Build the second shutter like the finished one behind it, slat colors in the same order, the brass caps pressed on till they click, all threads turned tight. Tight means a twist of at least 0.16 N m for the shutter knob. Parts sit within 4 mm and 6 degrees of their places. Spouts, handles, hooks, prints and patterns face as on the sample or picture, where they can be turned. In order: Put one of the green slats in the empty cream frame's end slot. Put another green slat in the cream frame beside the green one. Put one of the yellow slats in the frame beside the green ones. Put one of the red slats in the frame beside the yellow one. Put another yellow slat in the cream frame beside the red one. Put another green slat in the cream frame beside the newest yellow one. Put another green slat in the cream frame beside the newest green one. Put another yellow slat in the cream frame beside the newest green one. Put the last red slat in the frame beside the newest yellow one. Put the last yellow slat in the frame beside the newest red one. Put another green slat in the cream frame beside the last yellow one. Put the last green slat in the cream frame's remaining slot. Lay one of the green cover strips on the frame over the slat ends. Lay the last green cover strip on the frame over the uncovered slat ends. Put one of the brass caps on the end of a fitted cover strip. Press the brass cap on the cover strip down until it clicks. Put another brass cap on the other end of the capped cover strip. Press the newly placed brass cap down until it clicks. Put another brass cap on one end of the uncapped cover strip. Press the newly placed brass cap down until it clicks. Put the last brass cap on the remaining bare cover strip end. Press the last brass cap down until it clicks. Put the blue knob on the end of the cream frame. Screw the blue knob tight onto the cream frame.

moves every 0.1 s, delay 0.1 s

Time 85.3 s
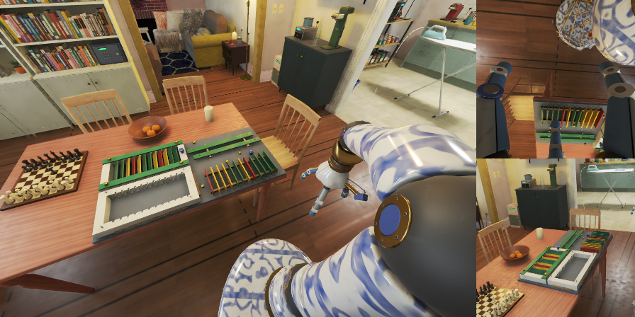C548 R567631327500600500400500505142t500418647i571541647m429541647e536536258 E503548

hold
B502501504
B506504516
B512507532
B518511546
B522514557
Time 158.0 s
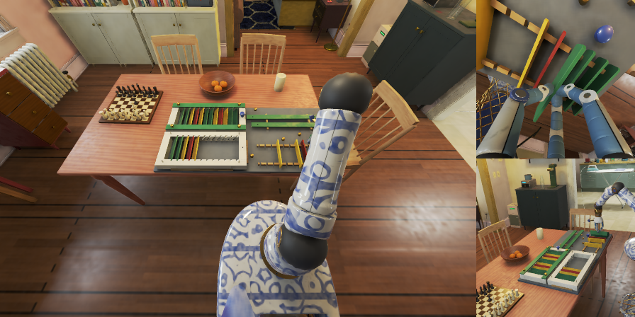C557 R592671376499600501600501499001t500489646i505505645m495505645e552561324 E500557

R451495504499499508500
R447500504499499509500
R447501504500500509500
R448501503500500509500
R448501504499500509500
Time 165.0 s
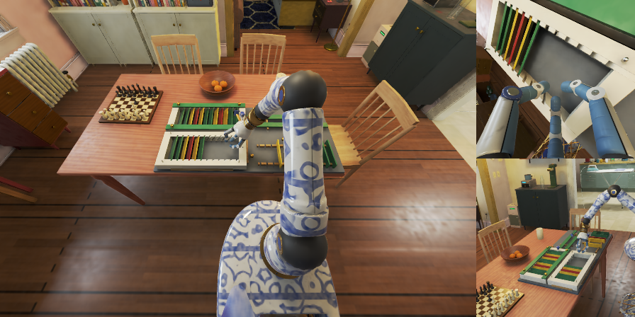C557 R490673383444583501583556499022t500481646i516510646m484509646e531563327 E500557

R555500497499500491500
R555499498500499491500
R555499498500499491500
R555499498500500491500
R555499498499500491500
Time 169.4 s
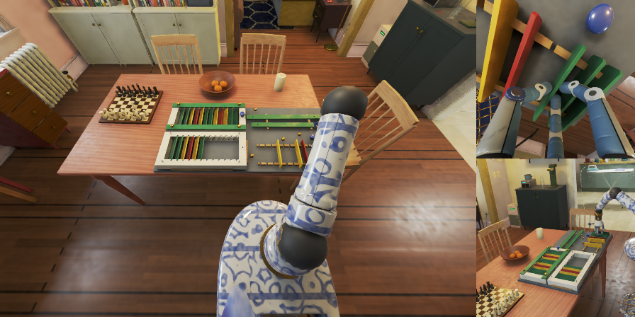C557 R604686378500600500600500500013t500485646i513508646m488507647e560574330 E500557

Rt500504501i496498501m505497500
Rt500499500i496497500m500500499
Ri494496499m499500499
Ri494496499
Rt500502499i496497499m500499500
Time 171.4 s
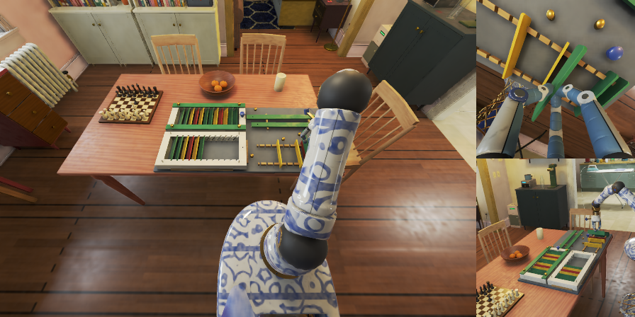C557 R580667379487599500599513500001t500488646i504504645m494504644e551561323 E500557

R447501503500500509500
R447500502500500509500
R448500502499499509500
R447501503499499509500
R447501503499500509500
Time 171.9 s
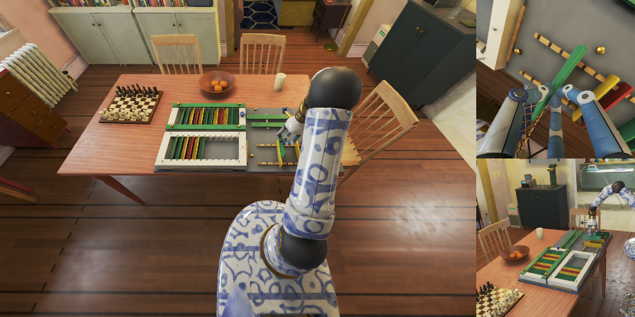C557 R550668381472596498596528500001t500488646i504504645m494504644e544558322 E500557

R447500503500500509500
R447500503500500509500
R447501503500500509500
R448501503499500509500
R447501502499500509500
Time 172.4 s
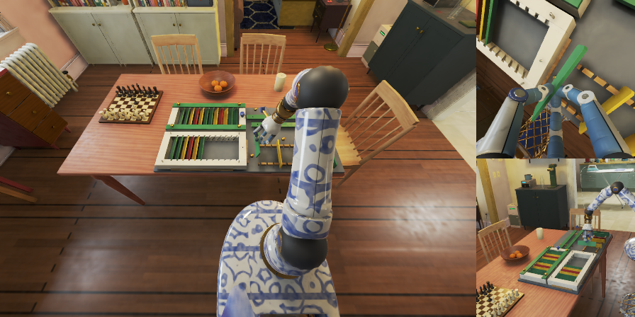C557 R521668382457590497590543500001t500489646i504504645m494504644e538558323 E500557

R448501502500500509500
R448501503500500509500
R447501503500500509500
R447501503500499508500
R448501503500500508500
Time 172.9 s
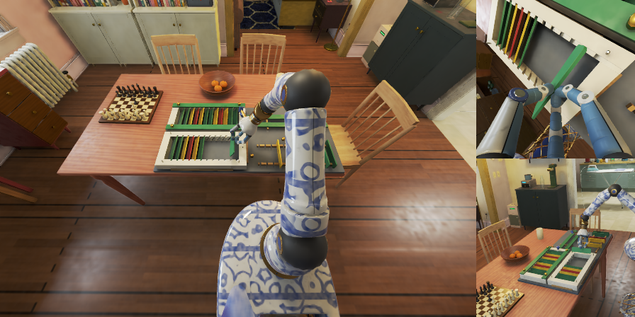C557 R491669384443582496582557500000t500489646i503504645m494504644e532562326 E500557

R453506502500500508500
R460513501500500506500
R470516500
R481514499
R491509499
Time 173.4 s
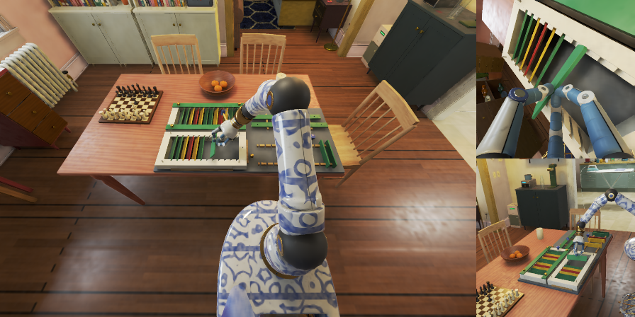C558 R469674384436577495577564500000t500489646i503504645m494504644e526569331 E500557

hold
hold
hold
hold
R499503501500498502500
R498505502500496504500
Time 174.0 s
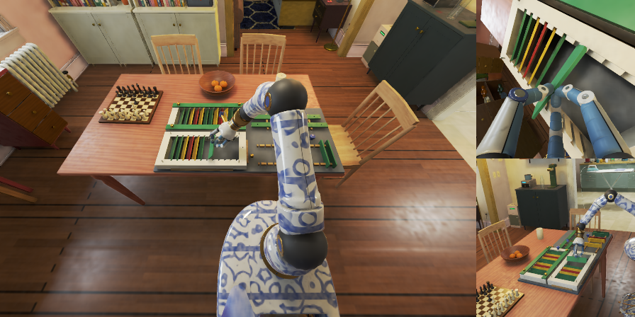C557 R468675384436577495577564500000t500489646i503504645m494504644e525570332 E500557

R497507502
R496507500
R495505501
R497503502
R498503501502501500500
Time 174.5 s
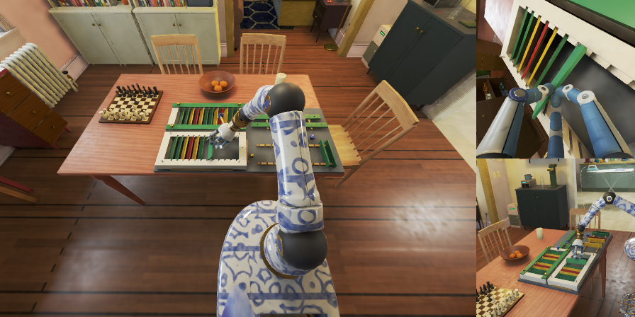C557 R466679385433574493574567503000t500489646i503504645m494504644e525575335 E500557

R497503499503502500500
R495505499503502500500
R494507499502502500500
R492510499
R490511500e491508503
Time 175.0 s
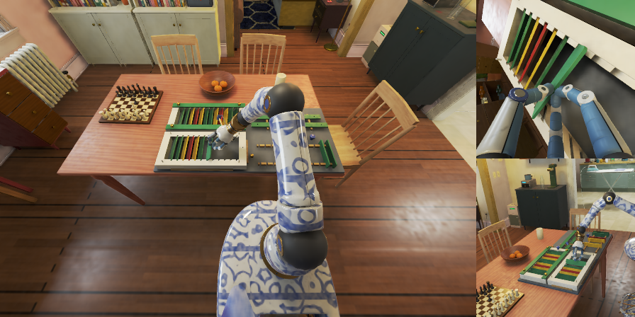C557 R464681385433574498574567503000t500489646i503504645m494504644e525575335 E500557

R490511500
R492509500
R496505500
hold
hold
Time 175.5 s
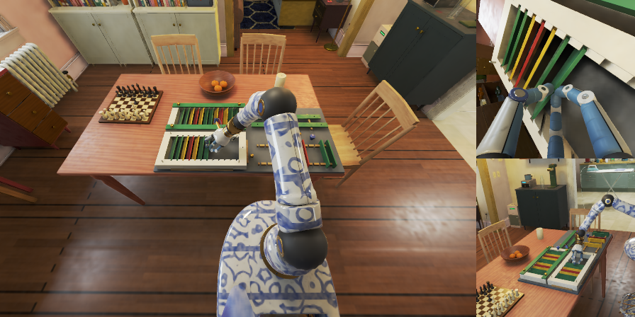C557 R459686385433574498574567503000t500489646i503504645m494504644e522579336 E500557

hold
Rt500513493i485490489m515491490
R501499500t500501500i499500500m501500500
Rt500499500i501500500m499500500
R501499500t500499500i501500500m499500500
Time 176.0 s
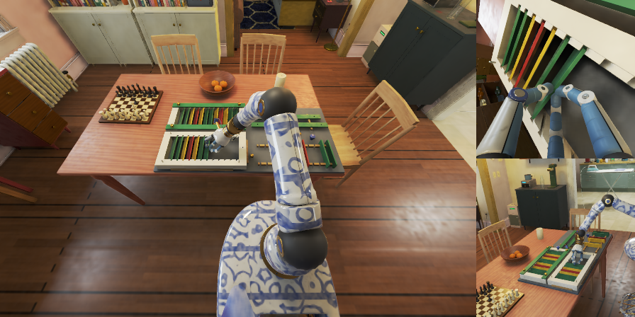C557 R460686385433574498574567503003t500487647i505505646m493505645e522579336 E500557

Rt500499499i501500499m499500499
R501498500t500498499i502501499m498501499
R504495500t500494499i509504500m495503500
R509490499t500494500i510504500m494503501
R516481499t500497501i508503501m494503502
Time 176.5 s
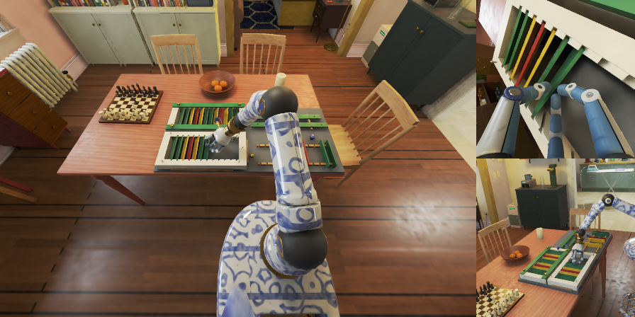C557 R461685385433574498574567503013t500482646i510508646m489507645e523578336 E500557

R524474500500500499500t500501501
R533475499500500497500
R540480498500500494500t500501500
R545487497499500491500
R548494496499500488500
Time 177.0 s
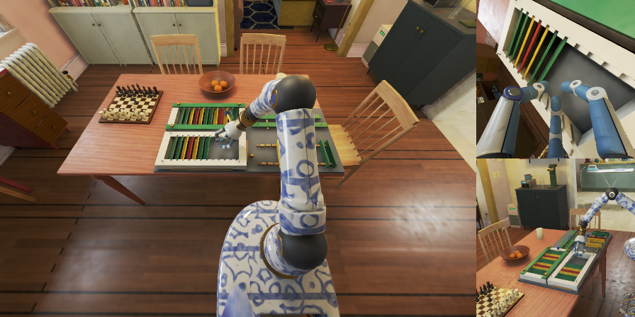C557 R478673384438579499578562503021t500481647i516510646m484509646e528567330 E500557

R549498496500501487500
R550498496500501486500
R550499496500500486500i501500500
R550500496500500486500
R549499497499501486500
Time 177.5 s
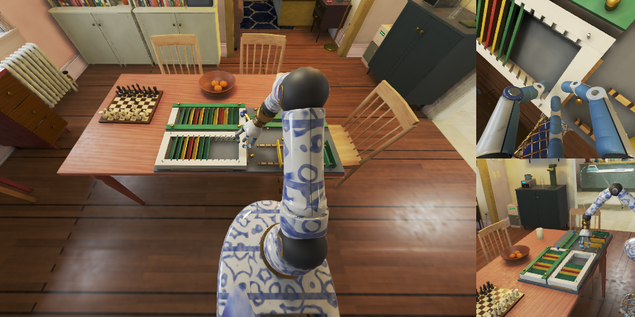C557 R505672382458591500591542502021t500481647i516510646m484510646e530559324 E500557

R550499496499500486500
R550499496500500486500
R550499496500501486500
R550500496500501486500
R549501497500500486500
